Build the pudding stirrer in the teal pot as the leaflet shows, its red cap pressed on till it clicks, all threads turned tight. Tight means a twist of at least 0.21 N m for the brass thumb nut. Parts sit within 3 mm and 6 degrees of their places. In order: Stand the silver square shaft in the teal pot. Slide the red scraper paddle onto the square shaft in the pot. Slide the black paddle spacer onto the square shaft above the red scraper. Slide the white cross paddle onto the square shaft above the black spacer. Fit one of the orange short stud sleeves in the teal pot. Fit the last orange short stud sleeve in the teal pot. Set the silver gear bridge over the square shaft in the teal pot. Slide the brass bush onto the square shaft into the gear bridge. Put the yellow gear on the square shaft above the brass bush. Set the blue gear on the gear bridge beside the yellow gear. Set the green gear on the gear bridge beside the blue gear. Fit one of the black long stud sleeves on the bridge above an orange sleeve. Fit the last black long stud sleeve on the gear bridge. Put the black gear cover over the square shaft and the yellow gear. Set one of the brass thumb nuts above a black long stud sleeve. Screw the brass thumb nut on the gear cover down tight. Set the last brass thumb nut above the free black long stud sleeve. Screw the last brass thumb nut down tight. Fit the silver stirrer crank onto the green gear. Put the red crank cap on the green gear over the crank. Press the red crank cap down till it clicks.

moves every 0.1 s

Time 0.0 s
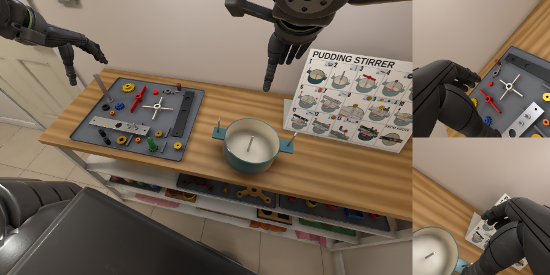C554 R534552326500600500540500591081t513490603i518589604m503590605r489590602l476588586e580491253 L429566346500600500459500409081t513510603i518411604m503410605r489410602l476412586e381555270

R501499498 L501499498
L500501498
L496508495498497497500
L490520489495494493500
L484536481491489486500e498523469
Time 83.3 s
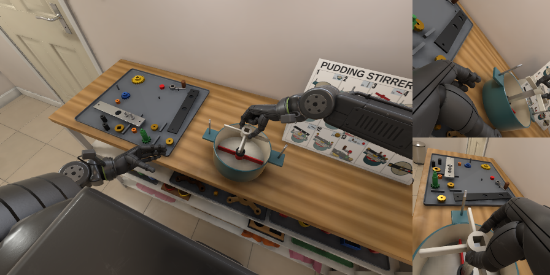C554 R531605330462590478445497583014t513521605i512558605m506538553r491535547l482535543e608556264 L467614312599503488490464407081t513510603i518411604m503410605r489410602l476412586e418607220

Rt500518494r500501500
hold
hold
R500505498499501500500
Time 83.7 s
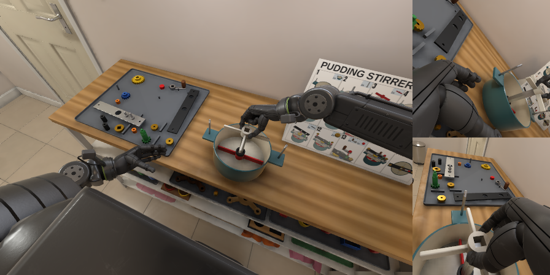C554 R531605330462590478445497583014t511522604i512558605m506538553r491536547l482535543e608556264 L467614312599503488490464407081t513510603i518411604m503410605r489410602l476412586e418607220

R500512498
R500523498e497510502
R501530499e496514502
R501535499
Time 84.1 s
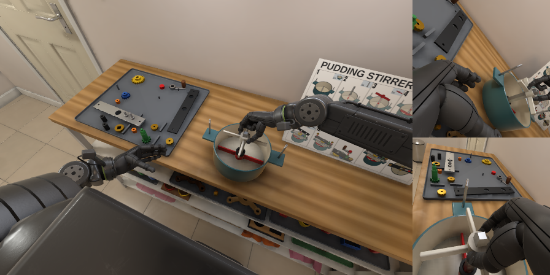C554 R531613329462590477445498584014t511522604i512558605m506538553r491536547l482535543e607558264 L467614312599503488490464407081t513510603i518411604m503410605r489410602l476412586e418607220

R501536499
R500537498t503518495
R500535498
R500525499
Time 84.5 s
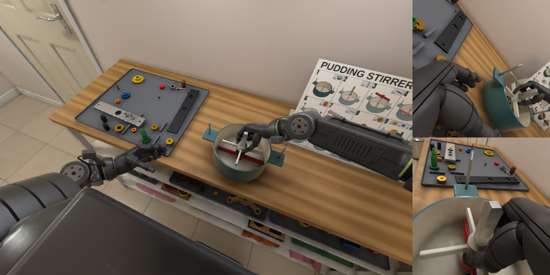C554 R531626329462590477445498584014t512522604i512558605m506538553r491536547l482535543e606566264 L467614312599503488490464407081t513510603i518411604m503410605r489410602l476412586e418607220

R500514499
hold
hold
hold
Rt501514496i502486496
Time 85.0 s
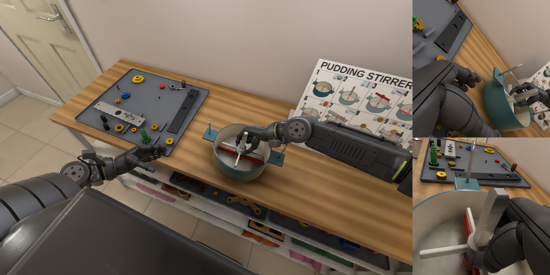C554 R531628329462590477445498584014t512522604i512558605m506538553r491536547l482535543e605569264 L467614312599503488490464407081t513510603i518411604m503410605r489410602l476412586e418607220

Rt501505499i501495499
Rt500499500i500501500
Rt500499500i500501500
Rt500498500i500502500
